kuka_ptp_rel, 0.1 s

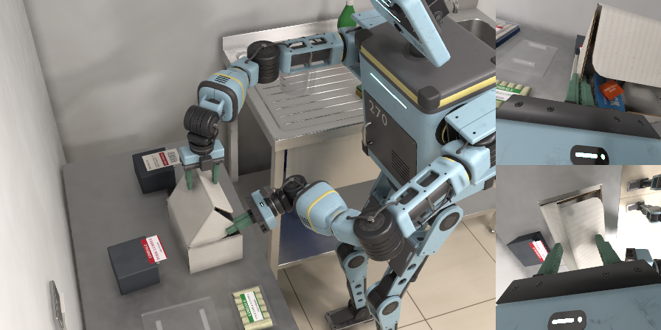R joints 102 10 -93 51 -89 86 -48, 612 -95 206, 5 1 -100, -100 1 -5, 62. L joints 82 17 -103 95 -4 -76 102, 579 31 131, 94 -3 -35, -4 -100 -2, 2. Torso joints 500. Base. Camera 952 1049 1329, -29 -69 -67, -92 38 0

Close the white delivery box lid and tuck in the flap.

R: PTP_REL {A1 0.00, A2 -0.09, A3 -0.01, A4 -0.12, A5 0.00, A6 0.01, A7 -0.02}
R: GRIP(62.1)
L: PTP_REL {A1 0.00, A2 0.05, A3 0.00, A4 0.02, A5 -0.01, A6 0.04, A7 0.02}
L: GRIP(0.0)
